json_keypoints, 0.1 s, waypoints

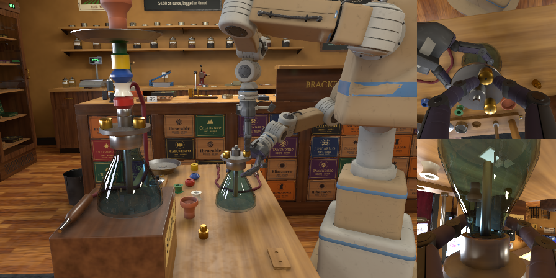R 402 140 121, 30 84 -46, -94 34 0, 48, tips 0 -33 146, 0 32 146. L 366 145 216, 0 0 -100, -44 90 0, 19, tips 0 18 146, 0 -18 147. Base. Camera -4 1048 462, 48 -85 -22, -87 -49 -1
{"right": {"points": [365.7, 40.3, 175.6, 434.3, 128.8, 120.6, 369.9, 152.2, 120.5], "thumb": [0.0, -33.2, 145.6], "index": [0.0, 31.9, 146.3]}, "left": {"points": [365.2, 144.7, 336.4, 356.9, 162.6, 216.4, 374.1, 127.4, 216.4], "thumb": [0.0, 18.0, 145.7], "index": [0.0, -17.7, 146.8]}, "base": [0.0, 0.0, 0.000]}

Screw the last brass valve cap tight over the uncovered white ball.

{"right": {"points": [364.8, 40.0, 173.6, 427.4, 129.6, 117.3, 377.3, 148.6, 117.4], "thumb": [0.0, -8.7, 138.1], "index": [0.0, -1.3, 135.2]}, "left": {"points": [365.5, 144.6, 333.8, 347.2, 153.6, 213.9, 383.7, 136.4, 213.8], "thumb": [0.0, 18.1, 145.7], "index": [0.0, -18.5, 146.7]}, "base": [-0.1, 0.1, 0.000]}
